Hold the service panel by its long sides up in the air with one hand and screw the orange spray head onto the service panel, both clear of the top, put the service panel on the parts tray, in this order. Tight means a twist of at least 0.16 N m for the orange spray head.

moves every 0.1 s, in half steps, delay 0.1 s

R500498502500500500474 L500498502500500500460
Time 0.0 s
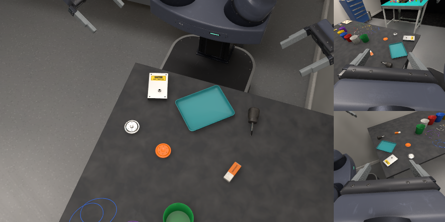C561 R456704442569552449438504422110e455643533 L582703403413539471478521595110e614640485

R504506501502504502500 L487504497502498500460
R512516498506510507500 L465514487504492499460
R520526496508514511500 L442524475505488497500
R525536495511520514500 L426530467507484496500
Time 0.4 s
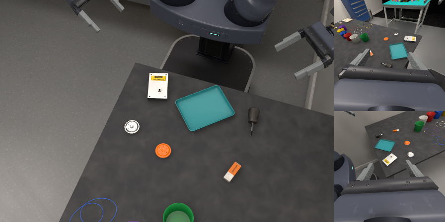C561 R458707441563556447433504426084e457642535 L574706400415541468474519595096e614640484

R527542492512522516500 L418532462509482496470
R529542492511524514500 L415534463509482496500
R533544493513526512500 L412536461509480496500
R535544493513526512500 L413536463509480496500
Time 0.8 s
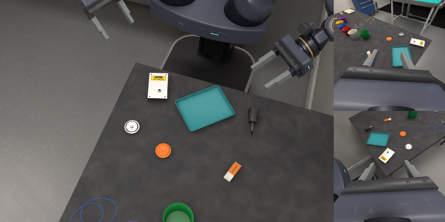C561 R464717439547567442420504440084e461641538 L556714391420546461462513592066e614642477

R535546493510526510500 L416534462509480496500
R537548492508528507500 L415534463509480496500
R537550490503530504500 L415534463509482496500
R539550490500530502500 L415534463507482496500
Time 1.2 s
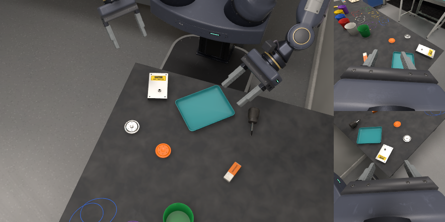C561 R472727437531573438410502457084e462640537 L538722383428551454450508586066e611645465

R541548489496530501500 L415534463507480496500
R540544487492528500500 L415534463509480496500
R531540491489526498500 L424530467509484496500
R523534495489522498500e440532468 L435526471505486497500
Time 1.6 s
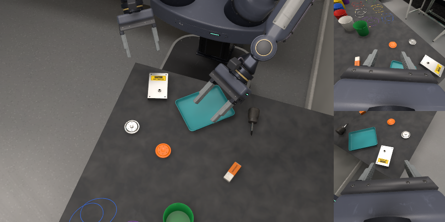C561 R481739434516569429402501479084e457643530 L518731374436557448439503579066e600650452

R520526496489518498500e445534462 L442524475505486497500
R527524490485518499500e448540448 L444534475505486497500
R527530490484522499500e448552425 L437548472505488497500
R529530490482522500500e455558413 L441562472506488499500
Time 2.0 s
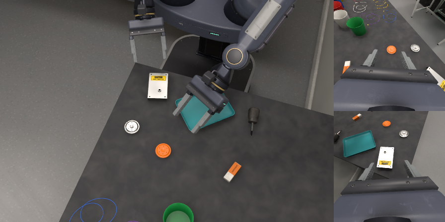C561 R485744432507562422400501492084e445651519 L507738369442561446432502573066e586655444

R525524491484518501500e471556412 L448558478504490499500
R521518494486514501500e484546426 L466546485504492499500
R512512498490510500500e496532450 L478526492502496500500
R506506501e499520474 L489512498500498500500
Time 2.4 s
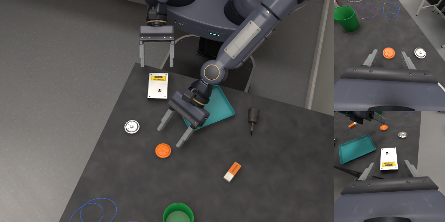C561 R490749431498554416400500503084e441661504 L497749365446563444428500569066e581664435

R504502501498502500500 L498504498
hold
hold
hold
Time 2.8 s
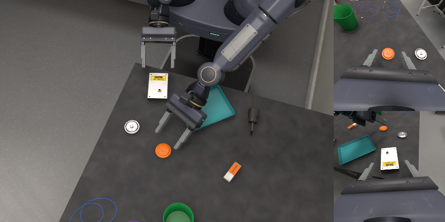C561 R490749431497553416400500504084e441662502 L497749365446563444428500569066e581665434

hold
hold
R500498502
R500496502 L503498504
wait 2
L500498502
hold
R500512492 L495512495
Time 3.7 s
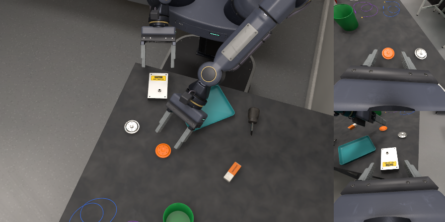C561 R490749431497553416400500504084e441662502 L497749365446563444428500569066e581665434

R501538473 L484538483
R500550463 L481550475
R500542469500500502500 L483540479
R501524484 L490522490
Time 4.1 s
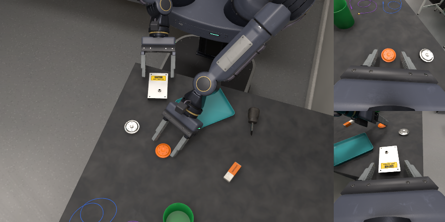C561 R490758424497554416400500504084e439671493 L493759361446563444428500569066e578674428

R501510496 L497508496
hold
hold
R500498500500500500460 L500498502500500500460
R500498500500500500460 L500500502500500500460
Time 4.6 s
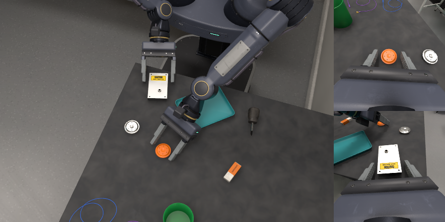C561 R490759423497554416400500504084e439673492 L493759360446563444428500569066e578675427

R500498500500500500460 L500500502500500500460
hold
L500498502500500500460
R502500502500500500460 L500498502500500500490
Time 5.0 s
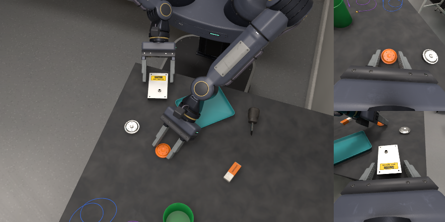C561 R490759423497554416400500504066e439673492 L493760360446563444428500569047e577675427

R502500502500500500490 L500498502500500500490
R502500502500500500490 L500498502500500500490
R500500502500500500490
hold
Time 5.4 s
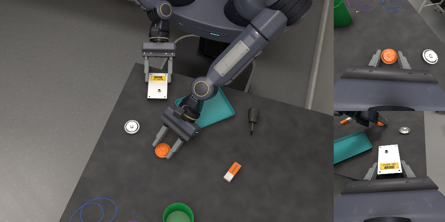C561 R490759423497554416400500504064e439673492 L493759360446563444428500569047e577675428

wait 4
R502480502 L504484507498500500500
R502458502500498498500 L505466515
R506432499500494498500 L509444523
R507420496498488500500 L508430529
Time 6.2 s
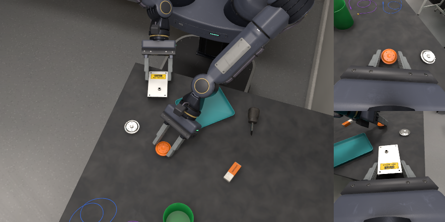C561 R490751423499554416400501502064e441665498 L494753363446563444428500569047e578669431

R514440491498478500500 L511426532e493434555
R517470484500468500500 L511428534
R519486482500464500500 L515436540
R521490483498464500500 L517440552
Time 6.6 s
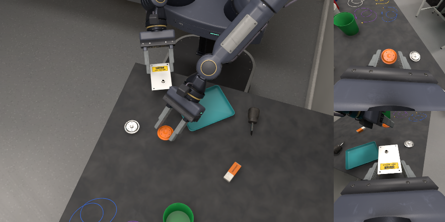C561 R493743420514554417401500484064e440660508 L496739369446563444428500569047e581657442

R519490486498464500500 L521454561500504500500
R519490486500464500500 L523466569
R519490486500464500500 L524484575502504500500
R519490486500464500500 L525494579500506500500
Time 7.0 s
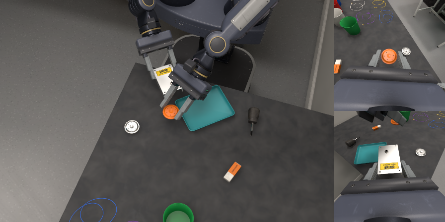C561 R498741416538554425411500455064e436663510 L501730384445563445430500571047e587648452

R516492487500466498500 L527502578500506500500
R516492488498470498500 L524504577500506500500
R512492491498476500500 L522504567
R511492496500482500500 L520504555502504500500
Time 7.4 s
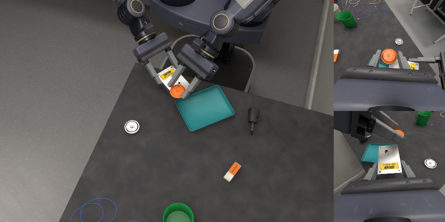C561 R501740414553554434422500437064e432668508 L506730398443562447432501574047e596645458

R508496498500488500500 L515502540
R504498499500494500500 L507500525500502500500
L503500514
hold
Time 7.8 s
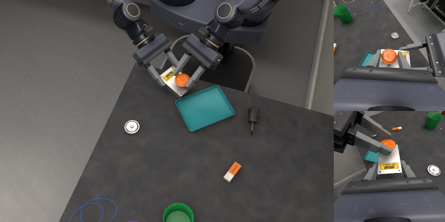C561 R502739413558554439427500431064e432669507 L508730406442563448433500575047e598644461

hold
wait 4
L502500502
hold
L502508502
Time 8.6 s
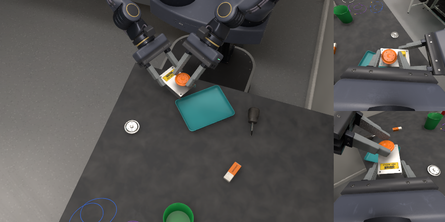C561 R502739413558554439427500432064e432669507 L508731405442563448434500575047e598644461

L502514502
L500514502
L500510502
L500506502
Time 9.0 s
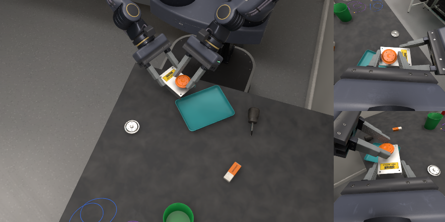C561 R502739413558554439427500432064e432669507 L508733405442563448433500575047e599646458

R502498502 L502504502500502500500
L502502502500508500500
L500500502502518500500
R500496502498498498500 L500500502502528498500
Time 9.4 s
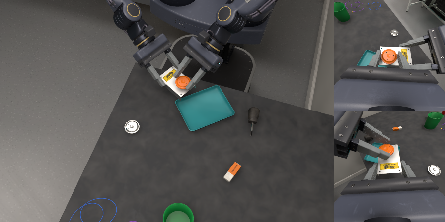C561 R502740413557554439427500432064e432669507 L509734405439563453439500579047e600647457

R500496502 L499500504500534498500
L501500504500536500500
L501500504500538500500
L501500504500538500500
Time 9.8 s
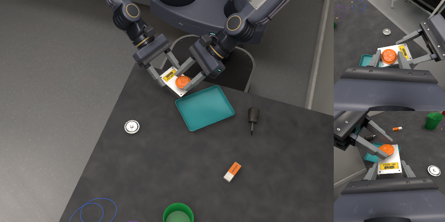C561 R502739413558554439427500431064e432669507 L508734406427563473466500594047e602648456

L499500504500538500500
L500502502500536500500
L500500502500536500513
L500500502500524500500
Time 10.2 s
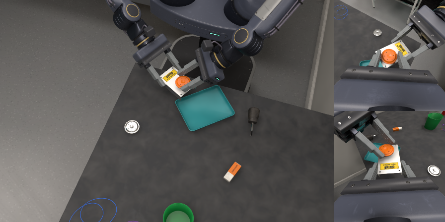C561 R502740413558554439427500431064e432669507 L508734406423563494492500600047e602650452

hold
hold
hold
hold
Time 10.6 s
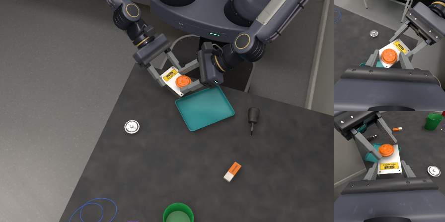C561 R502739413558553439428500431064e432670507 L508734406423563495493500600060e602651451

hold
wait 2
L500498502500500490500
L500500502502500479500
L500498502502498471500
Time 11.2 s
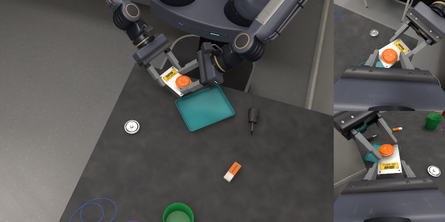C561 R502739413558553439428500431064e431670507 L508734406426567495493500600060e598649453

L502498502503494465500
L502498502502492463500
L502500502504488462500
L504500501506484462500
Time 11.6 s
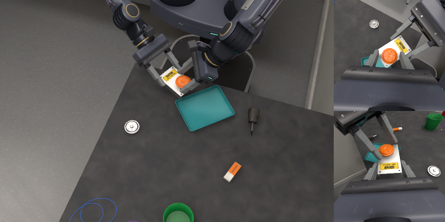C561 R502739413558553439428500431064e431670507 L508735406446584494489500599060e586644459

L504500501506482462500
L502502502506480462500
L502502502508478461500
L504502501511474463500
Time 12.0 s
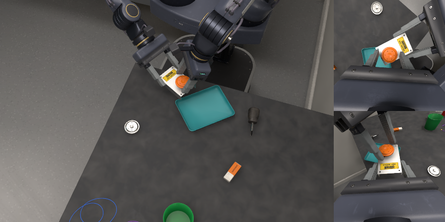C561 R502739413558553439428500431064e432670507 L509735406473596493475500597060e572644462

L505502503511472467500
L503504504510470471500
L503502504510470478500
L503500504507470486500
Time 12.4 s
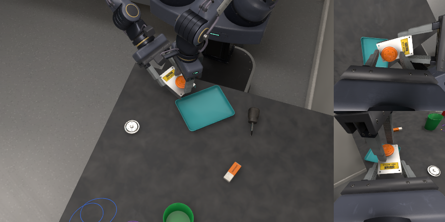C561 R502739413558553439428500431064e432670507 L510736407499600499452500588060e559648462

L502500502501472496460
L502500502500484500460
L502498502500494502460
hold
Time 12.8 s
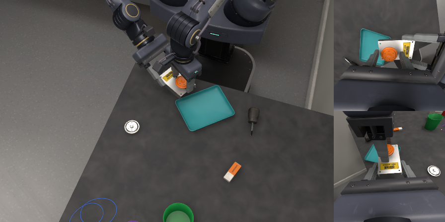C561 R502739413558553439428500431064e431670507 L510736407501600500441500581053e557648462

L500498500500500500460
L500498500500500500490
L502500502500500500490
R502498502500500500500 L502498502500500500490
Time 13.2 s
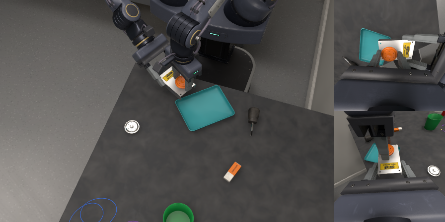C561 R502739413558553439428500431064e431670507 L510736407501600500441500581046e557649462

hold
hold
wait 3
L502500502500544500500
L502500502500588502500
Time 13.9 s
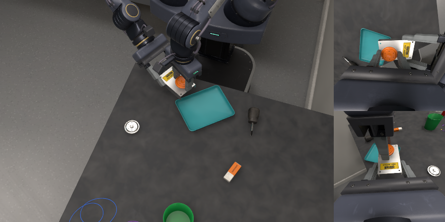C561 R502739413558553439427500431064e432670507 L510736407501600500451500587046e558649461

L502500502500606502500
L502498502500602500500
L502498502500604500500
L502498500500606500500
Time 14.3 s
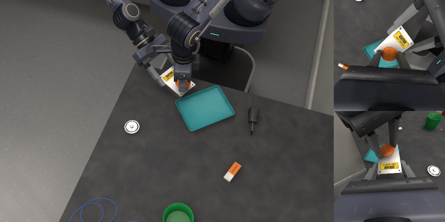C561 R502739413558553439427500431064e432670507 L510736407501600500536499593046e563649457

L502500500500606500500
L502500500500606500500
L502498500500604500500
L502498500500606502500
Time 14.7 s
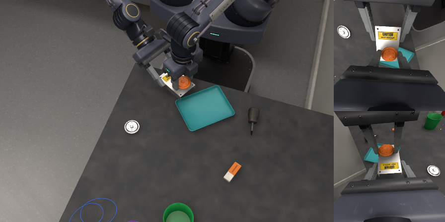C561 R502739412558553438427500432064e432669507 L510736407501600500587499549046e566650453

L502498500500604502500
L502500500500606500500
L500500500498606500500
L500500500500604500500
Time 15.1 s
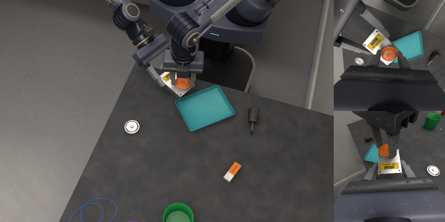C561 R501739412558554438427500432064e432669507 L510736407501600500593499463046e570652450

L502498500500604500500
L500498500500604502500
L500498502500604502500e519516475
L500500502500606500500
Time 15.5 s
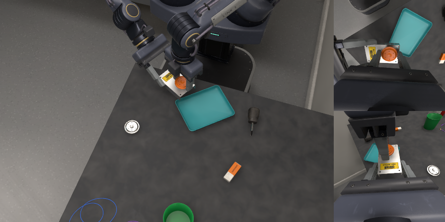C561 R501739413558554438427500432064e432669507 L510736407501600500540500408046e574655445

L500500502500604500500
L500500500500604502500
L498500502500604502500
L500500502500604500500
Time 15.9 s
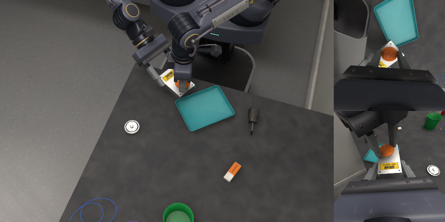C561 R502739413558554438427500432064e432669507 L510736406501600500463500407046e577657442

L498498502500606500500
L498500502500604500500
L498500502500604500500
L500500502500604500500
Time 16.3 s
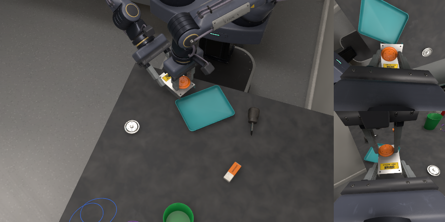C561 R502739413558553438427500432064e432669507 L510736406501600500408501460046e579661438

L500500502500604502500
L500500502502606500500e512526477
L500500502500606500500
L500500502500604500500
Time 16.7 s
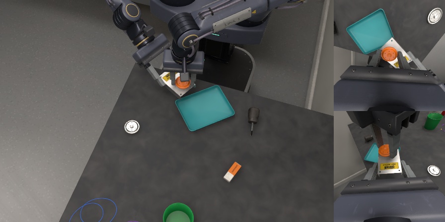C561 R502739413558554439427500431064e432669507 L510736406500600500407500537046e582665434

L500498502500604500500
L500500502500598500510
L500500502500562500500
L502500502500526500500
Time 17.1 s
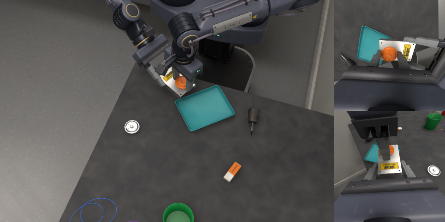C561 R502739413558553439427500431064e432670507 L510736406500600500441500580046e583668432

hold
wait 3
L500498502
hold
hold
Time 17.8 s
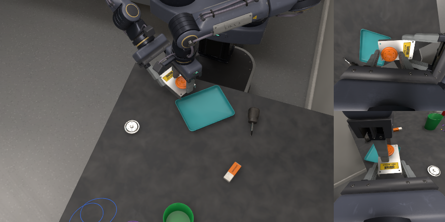C561 R502739413558553439427500431064e432670507 L510736406500600500442500582056e583668432

L500498502500456500500
L500498502500412500500
L502498502500398500500e492486512
L502498502500394500500
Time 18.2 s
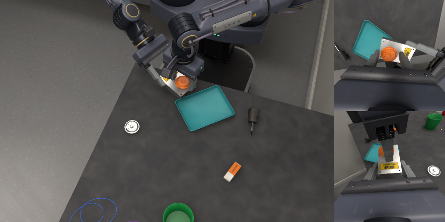C561 R502739413558553439427500431064e432670507 L510736407500600500406500534056e582665434

L500498502500396500500
L500498502498394500500
L500498502498394500500
L502498502500394500500
